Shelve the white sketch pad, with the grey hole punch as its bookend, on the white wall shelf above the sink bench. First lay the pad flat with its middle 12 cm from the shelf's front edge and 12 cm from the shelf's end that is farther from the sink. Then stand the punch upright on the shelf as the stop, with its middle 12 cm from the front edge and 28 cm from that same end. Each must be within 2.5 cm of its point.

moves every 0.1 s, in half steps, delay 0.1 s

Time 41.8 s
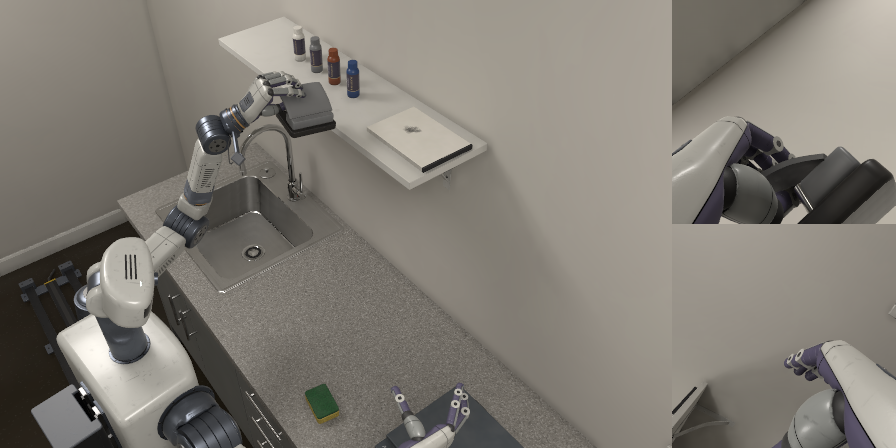C542 R534757420499489599600502502096t515488623i521606624m504606625r487607622l472604602e470835360 L473693579590512542478596519004t518465623i526448624m504445624r488446620l472444610e391784570

L535502524497498499500
L558504540
L573506550497496497500i494517491r501507497
L580508556497496497500
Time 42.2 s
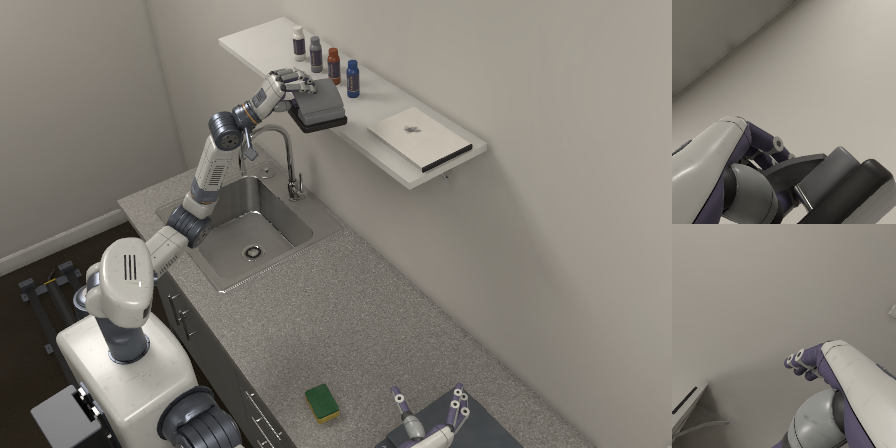C542 R534756420499489599600502502096t515488623i521606624m504606625r487607622l472604602e470835360 L482693585590512543478596518004t518465623i526448624m504445624r488446620l472444610e394783569

L583506557497496497500
L581504558497494497500i499515493
L580504556497494497500
L573510550
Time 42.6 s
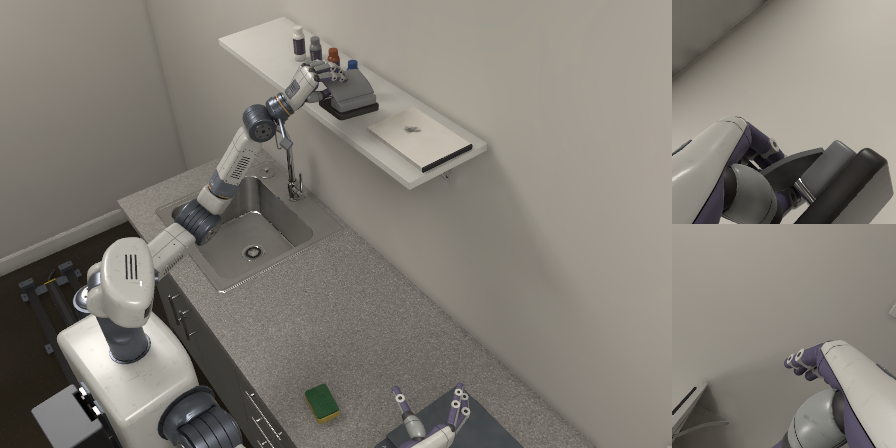C542 R534757420499489599600502502096t515488623i521606624m504606625r487607622l472604602e470835360 L502695599588512546479597514004t516465623i523447624m504446624r488447620l472444610e403774564

L561520543497498499500i497516492
L542528534497496497500
L522530519
L507528506
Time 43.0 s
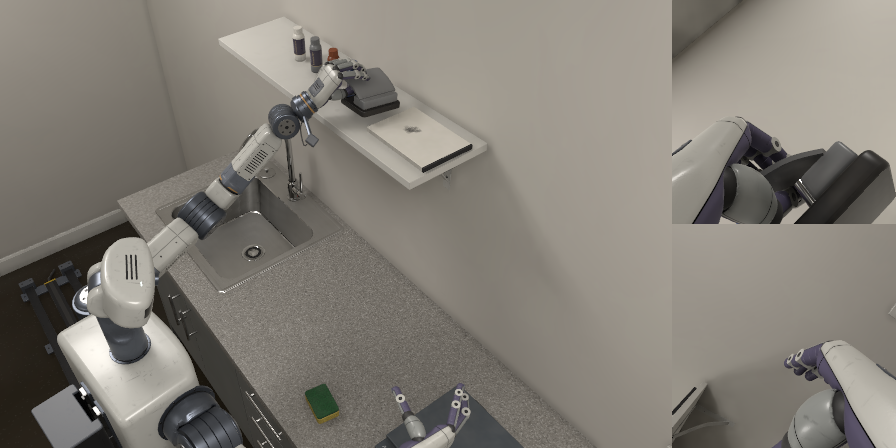C542 R535757420499489599600502502096t515488623i521606624m504606625r487607622l472604602e470835360 L512700606587512547480597512004t517465623i523447624m504446624r488447620l472444610e406769562

L500518500
L497510499
L497510499
L500512500
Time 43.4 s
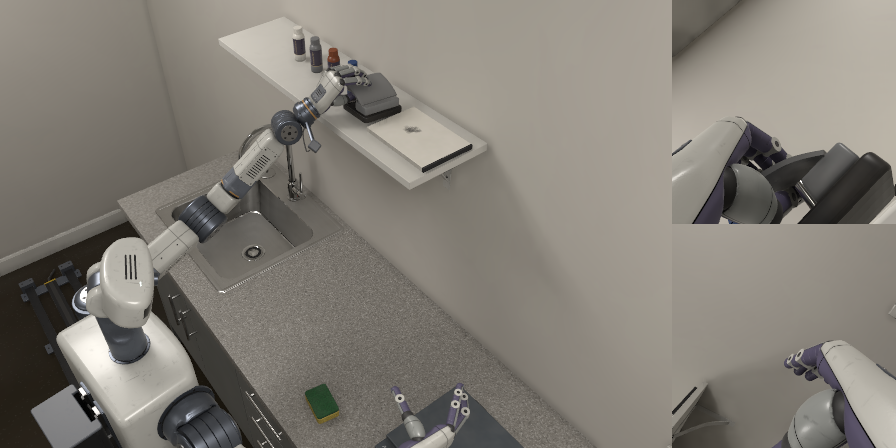C542 R534757420499489599600502502096t515488623i521606624m504606625r487607622l472604602e470835360 L512704606587512547480597513004t517465623i523447624m504446624r488447620l472444610e406772562

hold
hold
hold
L504506505t501485495i497509496m500502499r500504498
L502506504499500503500t500501500i500501500m500501500r500501500
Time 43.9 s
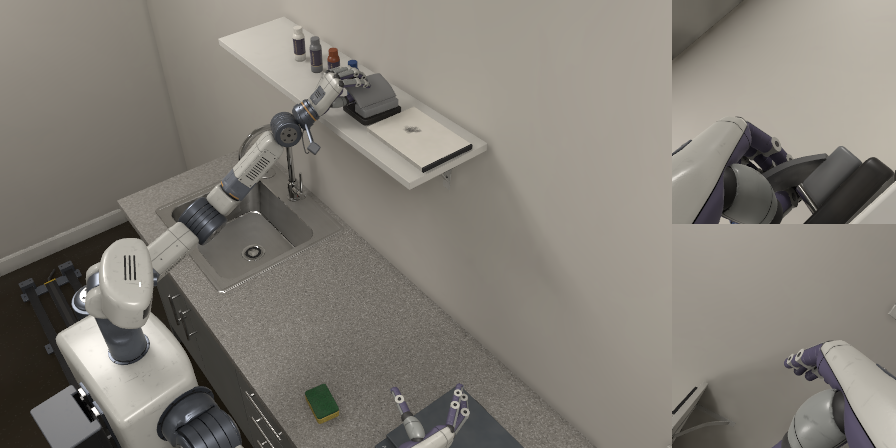C542 R534757420499489599600502502096t515488623i521606624m504606625r487607622l472604602e470835360 L511705606587511547481597513004t517465623i523447624m504446624r488447620l472444610e406774562

Lt500502500i501498500m500498500r500498500l500498500
L498502501t500503499i502496500m500496500r500496500l500495500
L484502494t500509500i501487501m500487501r500486501l499486500
L469498485t499521501i500477501m500476501r500474500l500477500
